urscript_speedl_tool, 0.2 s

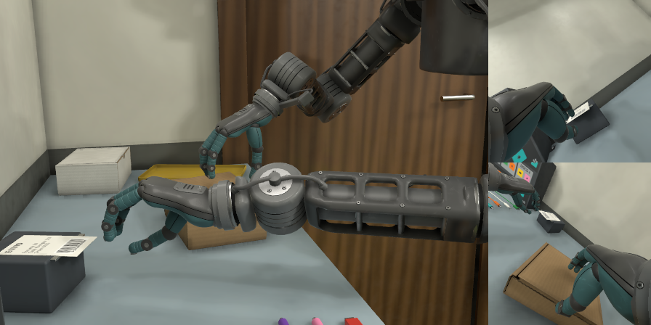R -27 241 1014, -14 99 -3, -94 -14 -32, 72, tips 15 5 125, 21 91 125, 4 92 125, -13 89 121. L -168 258 710, -71 70 8, 70 72 -7, 20, tips 15 -30 124, 21 -63 125, 4 -66 125, -12 -65 122. Base. Camera 349, 0 21 98, 100 2 0

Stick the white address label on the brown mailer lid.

speedl(in_tool([-0.216, -0.006, -0.056, 0.00, 0.01, 0.02]), a=5) # right
rq_move(45) # right
set_thumb([0.000, -0.010, 0.000]) # right
set_index([0.000, 0.007, 0.000]) # right
set_middle([0.000, 0.005, 0.000]) # right
set_ring([0.000, 0.019, 0.000]) # right
speedl(in_tool([-0.004, -0.012, 0.056, 0.09, 0.02, 0.01]), a=5) # left
rq_move(195) # left
set_thumb([0.000, 0.000, 0.000]) # left
set_index([0.000, 0.000, 0.000]) # left
set_middle([0.001, 0.005, 0.000]) # left
set_ring([0.000, 0.000, 0.000]) # left
set_base([0.000, 0.000, 0.00])
